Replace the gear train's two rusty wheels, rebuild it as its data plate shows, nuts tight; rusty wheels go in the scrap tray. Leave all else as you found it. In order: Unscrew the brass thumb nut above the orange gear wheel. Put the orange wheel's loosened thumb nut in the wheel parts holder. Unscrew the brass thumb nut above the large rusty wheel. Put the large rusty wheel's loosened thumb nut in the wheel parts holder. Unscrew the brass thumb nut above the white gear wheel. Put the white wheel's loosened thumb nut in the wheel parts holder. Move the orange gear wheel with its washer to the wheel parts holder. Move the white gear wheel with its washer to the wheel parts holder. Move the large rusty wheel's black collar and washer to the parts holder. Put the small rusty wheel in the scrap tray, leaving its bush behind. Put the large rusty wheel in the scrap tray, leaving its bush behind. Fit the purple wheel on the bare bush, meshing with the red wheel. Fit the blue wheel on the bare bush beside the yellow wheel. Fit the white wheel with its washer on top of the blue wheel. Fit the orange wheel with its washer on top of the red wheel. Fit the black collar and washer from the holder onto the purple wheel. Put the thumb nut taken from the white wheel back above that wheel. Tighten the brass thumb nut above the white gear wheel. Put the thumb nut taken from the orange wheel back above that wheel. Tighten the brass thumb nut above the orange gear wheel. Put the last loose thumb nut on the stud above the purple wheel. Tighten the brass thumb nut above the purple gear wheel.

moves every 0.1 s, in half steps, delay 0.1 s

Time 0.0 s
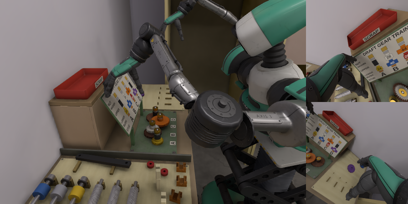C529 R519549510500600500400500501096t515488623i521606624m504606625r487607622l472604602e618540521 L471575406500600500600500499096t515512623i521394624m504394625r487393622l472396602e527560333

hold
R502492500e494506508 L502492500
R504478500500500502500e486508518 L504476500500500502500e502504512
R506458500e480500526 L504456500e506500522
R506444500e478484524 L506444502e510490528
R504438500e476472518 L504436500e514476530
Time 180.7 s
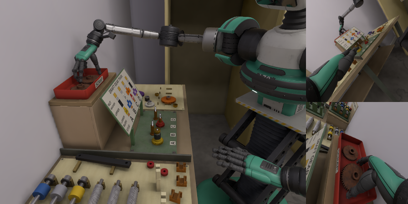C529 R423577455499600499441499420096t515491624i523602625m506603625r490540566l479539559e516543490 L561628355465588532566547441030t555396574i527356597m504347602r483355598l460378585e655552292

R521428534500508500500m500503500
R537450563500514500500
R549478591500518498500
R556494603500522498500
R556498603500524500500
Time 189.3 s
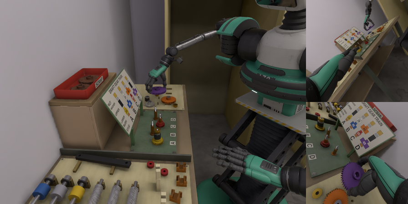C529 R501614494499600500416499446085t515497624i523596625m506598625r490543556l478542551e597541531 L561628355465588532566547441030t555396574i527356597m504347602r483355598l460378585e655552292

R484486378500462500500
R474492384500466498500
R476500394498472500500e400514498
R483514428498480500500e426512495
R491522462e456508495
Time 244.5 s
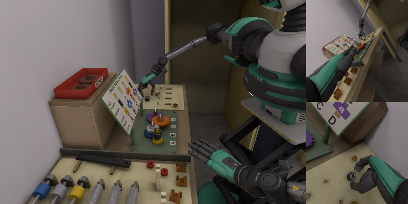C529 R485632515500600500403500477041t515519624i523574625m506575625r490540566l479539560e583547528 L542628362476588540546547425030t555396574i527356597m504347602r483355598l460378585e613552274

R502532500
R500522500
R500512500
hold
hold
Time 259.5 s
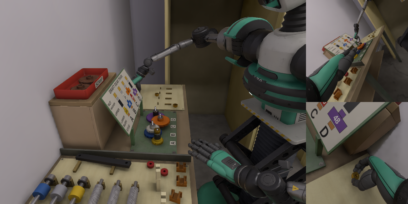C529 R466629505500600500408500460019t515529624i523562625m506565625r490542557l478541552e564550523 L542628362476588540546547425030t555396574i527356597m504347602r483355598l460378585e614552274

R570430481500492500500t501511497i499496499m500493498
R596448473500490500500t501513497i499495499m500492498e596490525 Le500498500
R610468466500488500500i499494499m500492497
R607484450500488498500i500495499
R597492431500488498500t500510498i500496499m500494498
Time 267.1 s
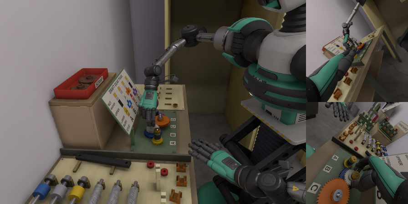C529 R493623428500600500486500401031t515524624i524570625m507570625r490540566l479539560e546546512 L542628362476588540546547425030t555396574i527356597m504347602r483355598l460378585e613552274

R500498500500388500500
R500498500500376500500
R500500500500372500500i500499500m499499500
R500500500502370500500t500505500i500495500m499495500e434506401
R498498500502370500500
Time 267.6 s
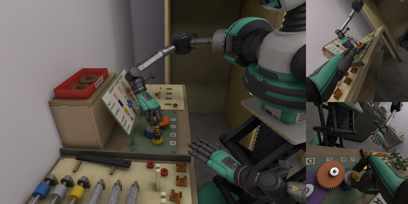C529 R493623428500600499575499434030t515524624i524569625m506569625r490540566l479539560e533552497 L542628362476588540546547425030t555396574i527356597m504347602r483355598l460378585e613552274

R498498500502402500500t500505500i500495500m500495500
R500498500502450500500t500505499i499498499m500498499
R500500502t501519494i499493497m500493496r500501498l500500498
Rt501524492i498491497m500491496r500500497
Rt501527490i498489496m500490495l501500497
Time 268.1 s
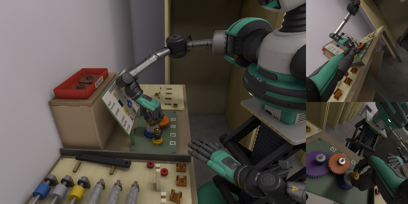C529 R493623427501600499599499483020t516528624i524563624m506563624r490540565l479539559e525553483 L542628362476588540546547425030t555396574i527356597m504347602r483355598l460378585e613552274

R502500502504510502500t502532486i498486495m499486494r500500497e502492506
R504500502502552502500m499487494r500500497l501501497
R504500500502598502500t502532487i498485495m499486494r500500497e535494573
R504500500500624500500t501529489i498487496m500486495r500500497l500500498
R502500498500630500500t501526490i498489497m500487495r500500497l500500498
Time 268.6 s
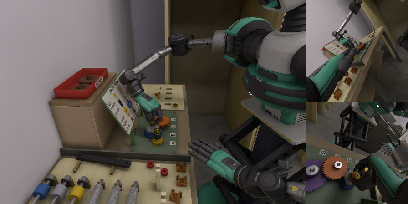C529 R493623428500600500583500444017t517530624i523562624m505563624r491540561l479540555e528552489 L542628362476588540546547425030t555396574i527356597m504347602r483355598l460378585e613552274

R500500498500630500500t500519494i499493498m501492498l500500498e571490593
R500500500500626502500t500514496i500495499m501494498r499501497l500501498
R500500500498610502500t500513496i500496499m500495498l500501498
R500502500498596500500t500511497i499497499m500495498e547482543
R498502500500588500500t501509498r500502499l500501499
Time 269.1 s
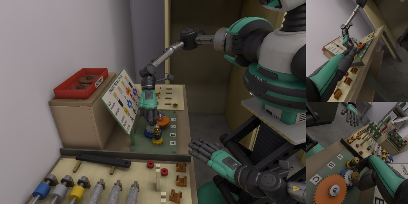C529 R494623427500600500494500400019t515529624i524562625m506565625r490541557l479541552e544550510 L542628362476588540546547425030t555396574i527356597m504347602r483355598l460378585e613552274

R498502500500582500500t502510497m500493498
R498502502500578500500t502514496i499494498m499491497
R498502502500576500500t502518495i499493498m499490497r500501499
R498504502500580500500t502520494i499491498m499488496
R498502502500586500500t502520493i499491497
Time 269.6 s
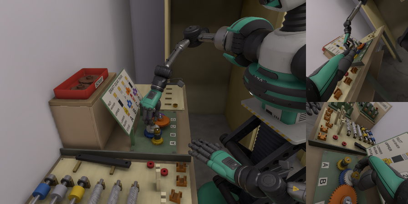C529 R494623427500600500428500430018t516530624i524563625m506565625r490543556l478542551e549548515 L542628362476588540546547425030t555396574i527356597m504347602r483355598l460378585e613552274

R496502502500592502500t502518494m500489496
R496502504502604500500t501515496i499493498m500491497
R496502504500618500500t501514496e437520443
R498502504500626500500t500513496i499494498
R498502504500628500500t500512496i498495498m500493497
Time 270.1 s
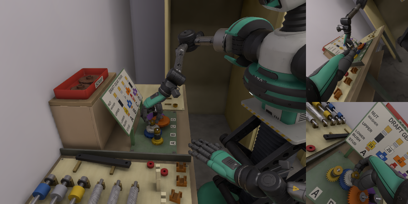C529 R493623427500600499400500503018t517530624i524562625m506564625r490543556l478542551e542552509 L542628362476588540546547425030t555396574i527356597m504347602r483355598l460378585e613552274

R498502504502630498500t500511497i499496499e430532399
R498502502502630498500m500494498
R500502502502628498500t500516496i499495499m500493498e451506405
R502502502500624500500t500515496e457470413
R500500502502588500500t500506498i499498499m500497499e469454438
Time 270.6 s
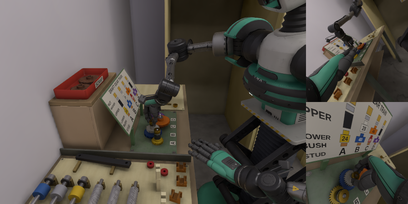C529 R493623427500600499457501590019t516529624i524562625m506564625r490543556l478542551e527559486 L542628362476588540546547425030t555396574i527356597m504347602r483355598l460378585e613552274

R500500502502538500500t500499500i500501500m500500499e486466470
R502502502500470498500t500498500m500501500e500464508
R502502502500416500500t501498500i500502500m500502500
R502500502500382500500t500498500i500502500m500502500e525462568
R502498502500372500500t499498500i500503500m500503500
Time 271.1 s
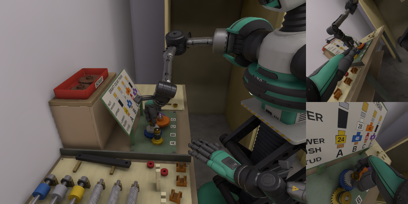C529 R493624427500600500451500587024t517525624i524564625m507565625r490543556l478542551e524549481 L542628362476588540546547425030t555396574i527356597m504347602r483355598l460378585e613552274

R502498500500372500500i500503500
R502498500500372500500m500502500r500499502l500499501
R502498500500370500500i500502500r500500503l500500502e575490597
R502498500500370500500t499500500i500502500m500501500r500499503l500499503
R500496500498382502500m500501501r500499506l501498504e567488565
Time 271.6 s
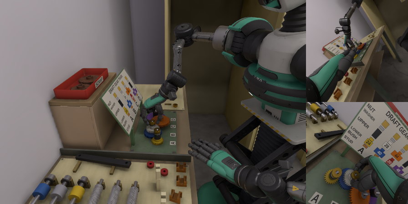C529 R494624427501600501400501496029t516524624i524568625m507568625r490542558l478541552e537544503 L542628362476588540546547425030t555396574i527356597m504347602r483355598l460378585e613552274

R500496500498398502500t499500500r500500504l501498505
R500496500498408500500i500501501r500500504l500500503
R500498500498420500500m500501500l500500503
R498498500498430500500r500500502
R498498500500436500500e494498494
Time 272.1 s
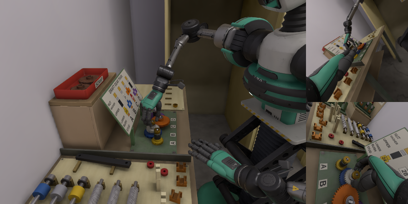C529 R494624427500600500435501424031t515524624i524570626m507570626r490541563l478539558e547540513 L542628362476588540546547425030t555396574i527356597m504347602r483355598l460378585e613552274

R498498500500436500500r500500502l500500501e494518496
R500498500500430500500r500499501e494540498
R500498500498422500500e486548490
R502498500498416500500r500499501
R500496498498404500500
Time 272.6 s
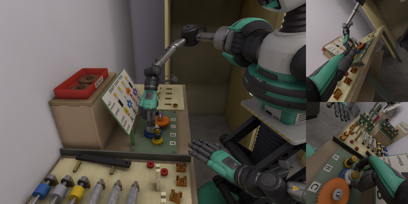C529 R493624428500600501488501401031t515524624i524570626m507570625r490541565l478539559e545545512 L542628362476588540546547425030t555396574i527356597m504347602r483355598l460378585e613552274

R500498500500388500500
R500498498500374500500
R500500500500370500500t500501500i500497500m500499500
R498500500502370500500t500505500i500494500m500495500e436506399
R498500502502372500500
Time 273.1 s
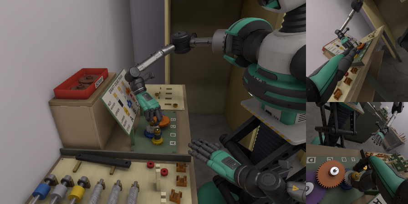C529 R493623428500600499577500436030t515524624i524568626m507570625r490540566l478539559e532551497 L542628362476588540546547425030t555396574i527356597m504347602r483355598l460378585e613552274

R498498500502406500500t499505500m500495500
R500500500504454500500t500506499i499497499m500498499
Rt501518494i499491497m499493497r500500497l501500498
Rt502526490i498487495m499490495
Rt502523492i499490497m499491496l501501497
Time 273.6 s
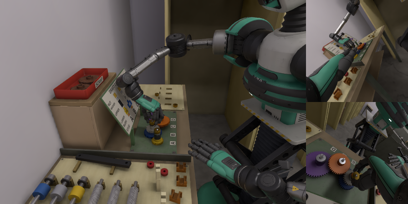C529 R493623428500600500599500483020t515529624i524562625m506565625r490540565l479539558e524552482 L542628362476588540546547425030t555396574i527356597m504347602r483355598l460378585e613552274

R502498500500514500500t502523492i498489497m500489496r500500497
R502498500500558500500l500500498e519494542
R502500500500602502500t502522493m500490496r500500497l500500498
R502500500500624502500t502519494i499492497m500492497r500500497l500500498
R502500500498628500500t501515496i499493498m500494498l500501498e564492599
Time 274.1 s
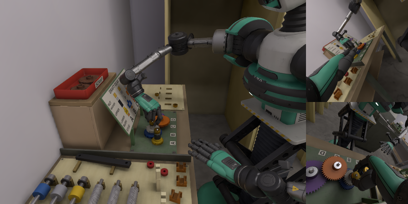C529 R493624428500600501581501441018t515529624i524562625m506564625r491540561l479540555e528551489 L542628362476588540546547425030t555396574i527356597m504347602r483355598l460378585e613552274

R502500500498628500500t501512497i499495499m500495499r499501497l500501498
R502500500498624500500t502510498i499496499m500496499l500501498
R500500500498610502500t502509498i499496499m500496499l500501498
R500502502500596502500t502507498i499497499m500497499r500501499e547478543
R500502502500588502500t502505499i499498499m500498499r500502499
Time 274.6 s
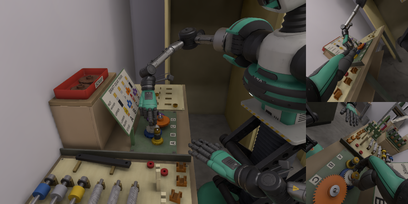C529 R493623427500600500493500400020t515529624i524562625m506565625r490541557l478541552e543549510 L542628362476588540546547425030t555396574i527356597m504347602r483355598l460378585e613552274

R500502502500580500500t502504499r500501500l500500501
R500504502500576500500t501506499i499496499m500495499r500501501
R500502502500574500500t501510497i499493498m500493497
R500502502500578502500t502515496i499491498m500491497r500501500l501500500
R500502502500584502500t502514496r500500499l501500499
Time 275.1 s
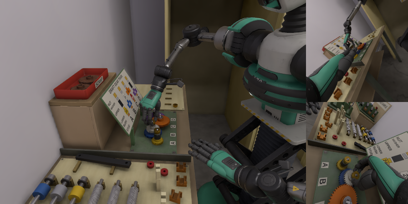C529 R494623427501600500428500431019t515530624i524563625m506566625r490543558l478542552e549547515 L542628362476588540546547425030t555396574i527356597m504347602r483355598l460378585e613552274

R498502502500590502500
R498502502500604500500t502512496m500492497r500500499l500500499
R498502502500618500500t501510497i498493498m500494498
R498502502500626500500t500509498i498494498m500495499r500501499e425522421
R498502502500628500500t500509498m500495498
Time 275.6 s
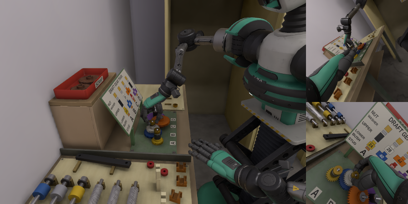C529 R493624427500600499400500503019t516529624i524563626m506565625r490543557l478542551e542551509 L542628362476588540546547425030t555396574i527356597m504347602r483355598l460378585e613552274

R498502502502630500500e430528399
R500502502502630498500i499495499
R500502500500628498500i499496499m500497499e453516405
R500502500500624498500t500509498e459480413
R500500500502588500500t500503499i499498499m500498499e471462438
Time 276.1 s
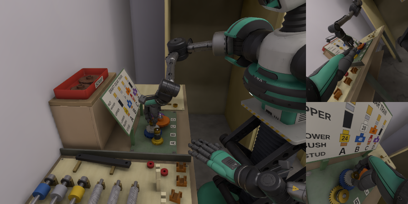C529 R493624427500600499457501590020t516528624i524562625m506565625r490543556l478542551e527557486 L542628362476588540546547425030t555396574i527356597m504347602r483355598l460378585e613552274

R500500502502538500500t501499500i500500499m500499500e486466470
R500500502500470500500t501498500i500501500m500501500e500464510
R502500502500416498500t501498500i500502500
R502500502500382498500t500498500i500503500m500503500e525462566
R502500502500374500500t500496500i500504500m500504500
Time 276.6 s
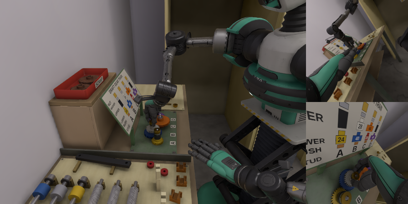C529 R493624427500600500451500587024t516526624i524564625m506566625r490543556l478542551e524549481 L542628362476588540546547425030t555396574i527356597m504347602r483355598l460378585e613552274

R502498500500372500500m500502500
R502498500500370500500t500499500i500504500m500501500r500499502l500499501
R502498500500370500500t499500500r500498503l501498503e576488599
R502498502500372502500t499501500m500501500r500498507l501498506
R500496500498384502500r500500505l500500504
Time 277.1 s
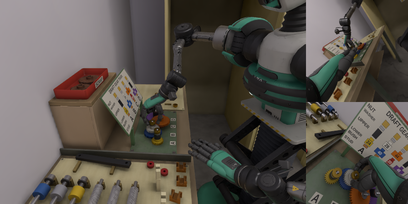C529 R494624427501600501400501496031t516523624i524569625m506569625r490542558l478540553e537543503 L542628362476588540546547425030t555396574i527356597m504347602r483355598l460378585e613552274

R500498500498396500500r500499503l500500502e547488541
R500498500498408500500r500500502l500500502
R498498500498420500500
R498498502498430500500r500500502
R498498500500436500500r500500502l500500502e494496494
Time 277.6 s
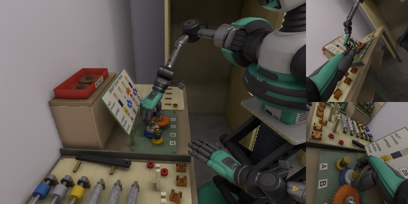C529 R494624427501600501435501424031t515524624i524570625m506570625r490541564l478540558e547540513 L542628362476588540546547425030t555396574i527356597m504347602r483355598l460378585e613552274

R498498500500436500500e494520496
R500498500500430500500r500499501e494540498
R500498500498422500500e488548492
R502498500498416500500
R500496500498404500500
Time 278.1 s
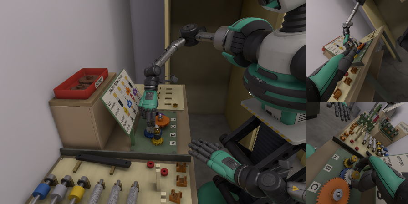C529 R493624428500600501488501401031t515524624i524570625m506570625r490540566l478540559e545545512 L542628362476588540546547425030t555396574i527356597m504347602r483355598l460378585e613552274

R500498500500388500500
R500498498500374500500
R500500498500370500500t500501500
R498500500502370500500t500505500i500496500m500496500e436506399
R498500502502374500500
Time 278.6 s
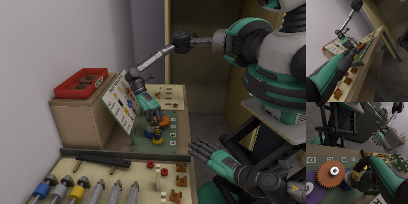C529 R494624428500600499583500445029t515525624i524569625m506569625r490540566l478540559e529552492 L542628362476588540546547425030t555396574i527356597m504347602r483355598l460378585e613552274

R498498502502406500500t500505500m500496500
R500500500502454500500t500502499i499500500m499500500
Rt500516496i499495499m500495498r500500499l501500499
Rt502530489i498488496m499488495r500500497l501500497
Rt504542479i498481493m499482491
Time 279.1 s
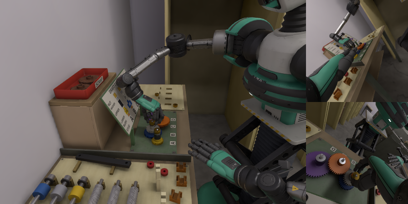C529 R493624428501600499599499483020t517528624i523564625m506564624r490540565l479540559e525552483 L542628362476588540546547425030t555396574i527356597m504347602r483355598l460378585e613552274

R502500500502514502500t503536483i498486495m499485493r500500497
R504500500502558502500t502534485i498486495m500485494r500500497l500500498e517494540
R504498498502600502500t501531486m501486494l500500498
R504500498502624500500t500528488i499488496m501488495r500500497l500501498e551492593
R502500498500630500500t499524491i499491497m500490496r500500497l500501498
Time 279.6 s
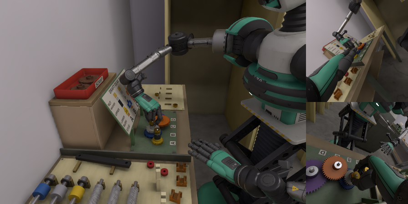C529 R493624428500600500582500443017t518531624i523562624m506563624r491540561l479540555e528551489 L542628362476588540546547425030t555396574i527356597m504347602r483355598l460378585e613552274

R502500500500632500500t499519494i499494499m500493498l500501498e571486595
R502500500500626502500t499516495i499496499m500494498r500501498l500501498
R502502498498610502500t500513496i499497499m500495498l500501498
R500502500498594502500t501510497i499497499m500495498r499501499l500501498
R498502500500584500500m500494498r499501499e532482528
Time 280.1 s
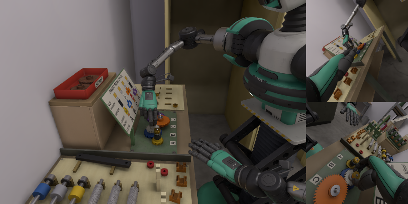C529 R494624428500600500493500400018t515530624i523563624m506565624r491541557l478542552e543549510 L542628362476588540546547425030t555396574i527356597m504347602r483355598l460378585e613552274

R498502500500578500500t502516495i499494498m499491497
R498502500500576500500t502523492i499490497m499487496r500502499
R498502500500574500500t502521493i499492497m499489496
R498502502500578500500t502523492i499491498m500488496
R498502502500584500500i498490497
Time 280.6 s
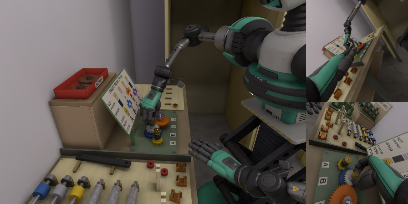C529 R494624427500600500434500425018t516531624i524563624m506565624r490543556l478542551e549546514 L542628362476588540546547425030t555396574i527356597m504347602r483355598l460378585e613552274

R496502502500590502500i498491497
R496502502500602502500t502520493i498491497
R496502504500616500500t502518494i499492498m499489496e437518441
R496502504500626500500t501517494i499493498m499490496
R496502504500630500500t500516495m500491497
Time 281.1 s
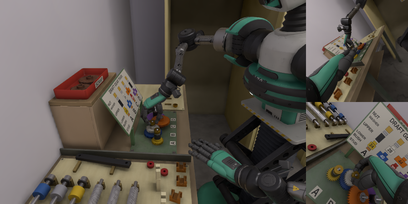C529 R494624427500600499400500500018t518531624i524563625m506564624r490543556l478542551e542551509 L542628362476588540546547425030t555396574i527356597m504347602r483355598l460378585e613552274

R498502504500630500500t499515495i499494498m500493497e430530399
R498502504502630498500
R498502502502630498500i499495499e455526405
R500502502500628498500t499515495i499496499m500494498e461496413
R500500502500592498500t500507498i500498499m500497499e471472438
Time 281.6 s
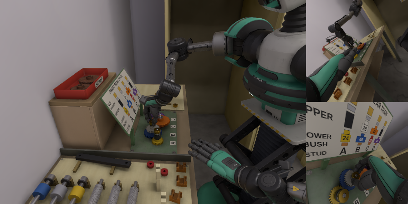C529 R493624427499600500456500590018t517529624i524562625m506564624r490543556l478542551e527558486 L542628362476588540546547425030t555396574i527356597m504347602r483355598l460378585e613552274

Rt501500500i500500499m500499500e484470468
R502500502500476498500t501499500i500501500m500501500e498466504
R502500502500420500500t501498500i500502500m500502500
R502500502500386500500t500498500i500503501m500503500e523460562
R504502502502374500500t499498500i500504500m500503500
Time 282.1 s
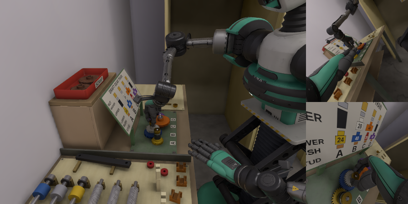C529 R493624427500600500452500588023t519526624i524564624m506565624r490543556l478542551e524550481 L542628362476588540546547425030t555396574i527356597m504347602r483355598l460378585e613552274

R502500500502370500500
R502498500500370500500i500501500
R502496500500370500500
R502498500500370500500t499499500r500499502l500499501e579488591
R502498500500380500500t498499500i500501501m500501501l501498503
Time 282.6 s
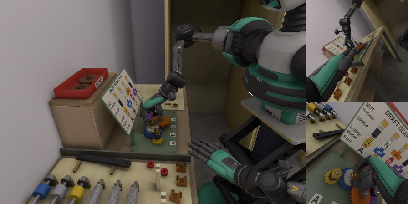C529 R493624427501600501400501498027t518525624i524567625m506568624r490543556l478542551e536545503 L542628362476588540546547425030t555396574i527356597m504347602r483355598l460378585e613552274

R500498500498396500500i500502500r500497503
R500498500498408500500r500498503l501498503e530484526
R500498500498418500500l500500502
R500496500498426500500l500500502
R498498500498432500500r500501501
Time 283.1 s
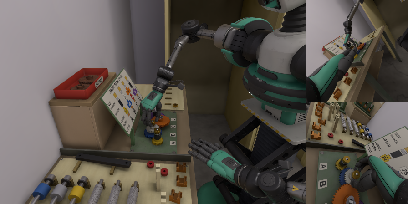C529 R494624428501600501434501425030t516524624i524569625m506569625r490540560l479540555e547541513 L542628362476588540546547425030t555396574i527356597m504347602r483355598l460378585e613552274

R498498498498434500500r500501501e494514496
R500498498500430500500r500500502l500500502e494538498
R502498500500422500500t499500500m500501500r500500502e488548492
R500498500498416500500i500501501r500500502e478546480
R500498500498404500500r500500502l500500502
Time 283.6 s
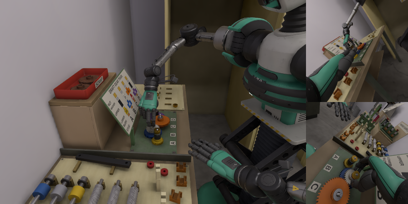C529 R493624428500600501488501401030t516524624i524569625m506569625r490540563l478540557e545545511 L542628362476588540546547425030t555396574i527356597m504347602r483355598l460378585e613552274

R500498500500388500500r500500502
R500498498500374500500r500500502
R500498498500370500500t500501500i500498500m500499500r500500502l501499501
R500500500500370500500t500505500i500494500m500495500e436504401
R498500502502374500500
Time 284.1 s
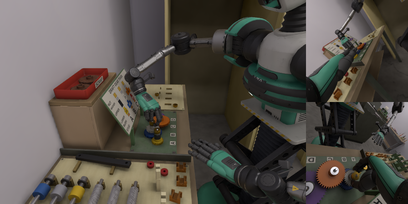C529 R494624428500600499577499436030t515524624i524569626m506569625r490540566l479539559e532552497 L542628362476588540546547425030t555396574i527356597m504347602r483355598l460378585e613552274

R498498502504406500500t499501500m500495500
R500500500504454500500t500507498i499497499m500498499r500500499l500500499
Rt501519494i499492497m500494497r500500497l500500498
R500500502502498502500t502524492i498490496m500491496l501500497
Rt502521493m500492496r500500497
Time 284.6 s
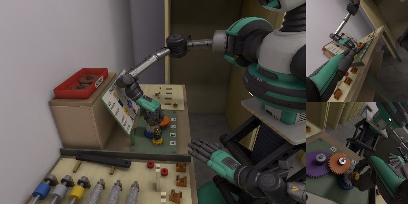C529 R493624428501600500599499483020t515528624i523562625m506564625r490540564l479539558e525553482 L542628362476588540546547425030t555396574i527356597m504347602r483355598l460378585e613552274

Rt502526490i498490496m499489495r500500497l501501497
R502498500500516500500t503530488i498488495m499487494
R502498500500560500500i498487495r500500497l500500498e519496544
R502498500500602500500t503531487i498486495m500486494r500500497l500500498
R502498500500624500500t503529489i498486496l500500498
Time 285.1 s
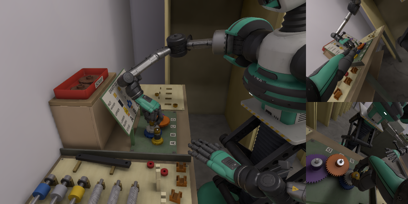C529 R493624428500600500592500460018t516530624i523562624m506564624r491540560l479539555e526552485 L542628362476588540546547425030t555396574i527356597m504347602r483355598l460378585e613552274

R502498500498630500500t502527490i499488496m500487495r499501497l500501498e566492599
R502500500498630502500t502525491i499489496m500488495l500501498
R502500500500626502500t502522493i499490497m500491497
R502500500498610500500t502518495i498492498m500492498r500501499l500501499e559482561
R500500502498596500500t503515496i498494499m500493498
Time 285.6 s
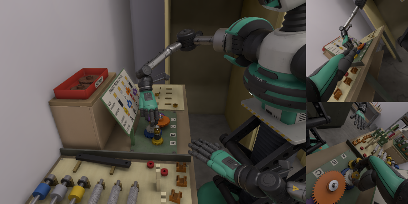C529 R493624428500600501509501400018t514530624i524562625m506565625r490541557l479540552e540550507 L542628362476588540546547425030t555396574i527356597m504347602r483355598l460378585e613552274

R500502502500588500500t503513497i498495499m500494498r500502499l500501499
R500502500500582500500t503509497i499495498m500495498
R500502500500578502500t502507498i499496498m500495498
R500502502500576502500i499495499m500494498
R500502502500578502500t502512497i499494498m499492497
